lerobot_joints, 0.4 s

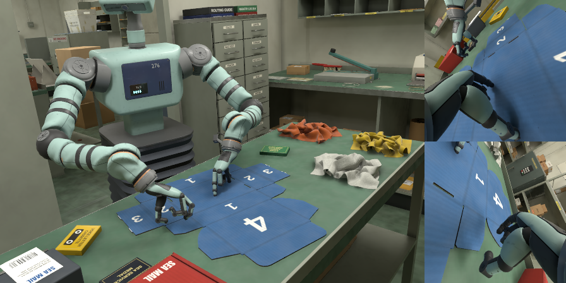R joints 47 38 -38 75 79 -54 -24, 611 -175 33, 30 -5 -95, 50 86 12, 25, tips 13 13 91, 13 65 92, 5 36 62. L joints 41 31 -43 95 74 -73 11, 477 50 11, 0 0 -100, -51 86 -1, 61, tips 13 11 102, 13 -88 104, 5 -36 62. Torso joints 299. Base. Camera 1354 -488 510, -82 48 -32, 52 85 -7
{"right_j1.pos": 46.6, "right_j2.pos": 38.3, "right_j3.pos": -37.7, "right_j4.pos": 74.7, "right_j5.pos": 79.4, "right_j6.pos": -54.3, "right_j7.pos": -23.5, "right_grip.pos": 31, "right_thumb_x.pos": 13.2, "right_thumb_y.pos": 13.3, "right_thumb_z.pos": 90.6, "right_index_x.pos": 13.2, "right_index_y.pos": 65.3, "right_index_z.pos": 91.5, "right_middle_x.pos": 4.9, "right_middle_y.pos": 36.2, "right_middle_z.pos": 62.5, "left_j1.pos": 41.4, "left_j2.pos": 31.1, "left_j3.pos": -43.1, "left_j4.pos": 94.7, "left_j5.pos": 73.9, "left_j6.pos": -72.9, "left_j7.pos": 11.3, "left_grip.pos": 75, "left_thumb_x.pos": 12.6, "left_thumb_y.pos": 11.2, "left_thumb_z.pos": 102.2, "left_index_x.pos": 13.1, "left_index_y.pos": -87.7, "left_index_z.pos": 104.1, "left_middle_x.pos": 4.9, "left_middle_y.pos": -36.1, "left_middle_z.pos": 62.5, "t1.pos": 298.6, "forward.pos": 0.0, "left.pos": 0.0, "turn_left.pos": 0.0}

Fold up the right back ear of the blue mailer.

{"right_j1.pos": 45.3, "right_j2.pos": 35.2, "right_j3.pos": -38.6, "right_j4.pos": 70.7, "right_j5.pos": 75.5, "right_j6.pos": -50.0, "right_j7.pos": -25.4, "right_grip.pos": 31, "right_thumb_x.pos": 13.1, "right_thumb_y.pos": 13.1, "right_thumb_z.pos": 90.7, "right_index_x.pos": 13.1, "right_index_y.pos": 65.4, "right_index_z.pos": 91.5, "right_middle_x.pos": 4.9, "right_middle_y.pos": 36.1, "right_middle_z.pos": 62.5, "left_j1.pos": 40.9, "left_j2.pos": 30.7, "left_j3.pos": -43.4, "left_j4.pos": 93.6, "left_j5.pos": 73.6, "left_j6.pos": -72.2, "left_j7.pos": 10.1, "left_grip.pos": 57, "left_thumb_x.pos": 12.4, "left_thumb_y.pos": 5.5, "left_thumb_z.pos": 103.2, "left_index_x.pos": 14.8, "left_index_y.pos": -74.4, "left_index_z.pos": 107.0, "left_middle_x.pos": 4.9, "left_middle_y.pos": -36.1, "left_middle_z.pos": 62.4, "t1.pos": 298.1, "forward.pos": 0.0, "left.pos": 0.2, "turn_left.pos": 0.0}
